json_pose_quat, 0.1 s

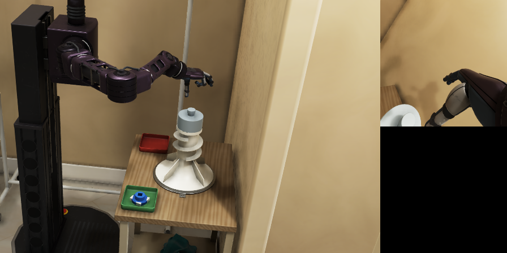R 519 -70 403, 33 17 -93, 83 42 37, 81, tips 13 -11 103, 20 89 104, 5 90 105, -8 34 55, -18 33 50. Base. Camera 472 -1764 1208, 2 87 -50, 99 4 10
{"arm": {"position": [0.519, -0.070, 0.403], "rotation": [0.099, 0.513, 0.837, 0.163], "gripper": 0.081, "thumb": [0.013, -0.011, 0.103], "index": [0.020, 0.089, 0.104], "middle": [0.005, 0.090, 0.105], "ring": [-0.008, 0.034, 0.055], "little": [-0.018, 0.033, 0.050]}, "base": [0.000, 0.000, 0.000]}

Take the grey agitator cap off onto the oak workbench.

{"arm": {"position": [0.516, -0.070, 0.396], "rotation": [0.094, 0.514, 0.839, 0.155], "gripper": 0.068, "thumb": [0.013, 0.001, 0.104], "index": [0.020, 0.074, 0.105], "middle": [0.005, 0.078, 0.105], "little": [-0.018, 0.033, 0.051]}}
